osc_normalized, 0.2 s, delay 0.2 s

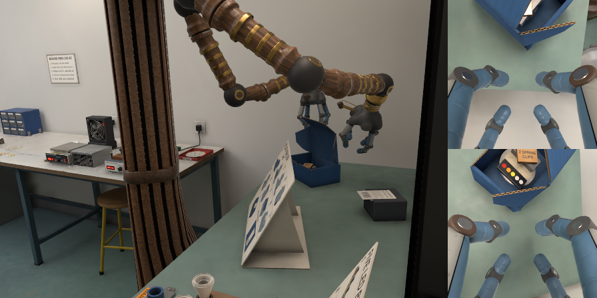R 716 -81 195, -10 46 -88, 98 18 -2, 60, tips 0 -40 179, 39 0 179, 0 40 179, -40 0 179. L 667 267 196, 1 -21 -98, -98 -17 3, 61, tips 0 40 178, 40 0 179, 0 -40 179, -40 0 179. Base. Camera 35 -1544 629, 9 96 -27, 99 -11 -5

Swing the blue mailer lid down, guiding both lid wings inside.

[-0.004, -0.003, 0.004, 0.001, -0.001, -0.006, 0.39, 0.000, 0.000, 0.000, 0.000, 0.000, 0.000, 0.000, 0.000, 0.000, 0.000, 0.000, 0.000, -0.005, -0.003, 0.004, 0.000, 0.000, 0.000, 0.38, 0.000, 0.000, 0.000, 0.000, 0.000, 0.000, 0.000, 0.000, 0.000, 0.000, 0.000, 0.000, 0.000, 0.000, 0.000]
